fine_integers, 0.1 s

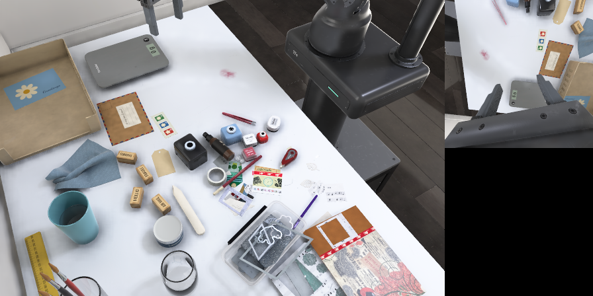R 506 -116 227, -2 6 -100, 92 39 1, 74. Camera 757 637 772, -28 -53 -80, -88 47 0
50562,-11614,22696,-17119,-25775,-658,7406

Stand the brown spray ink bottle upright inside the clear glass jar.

50758,-9063,22061,-21044,-21682,-1043,3406
